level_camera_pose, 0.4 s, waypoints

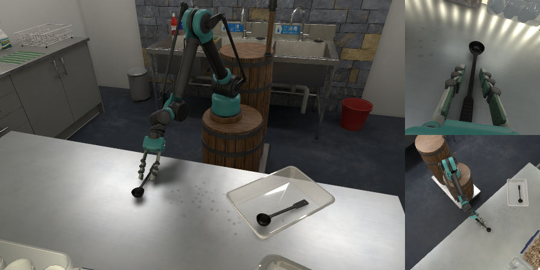R -245 745 847, -17 56 -81, -98 0 20, 36. Camera 770, -2 55 84, 100 3 0
R439686462483556419402500520036

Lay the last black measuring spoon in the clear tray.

R439686462483556419402500520007
